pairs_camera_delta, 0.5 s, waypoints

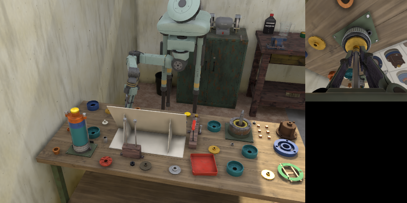R -174 30 1887, -18 92 34, 74 36 -57, 19. Base. Camera 1142, 0 -85 -53

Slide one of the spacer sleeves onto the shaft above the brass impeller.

position x=+0 y=+3 z=+2 rotation rx=-0.1 ry=+0.0 rz=+0.1 grip=+12 | base forward=+0 left=+0 turn_left=+0.0
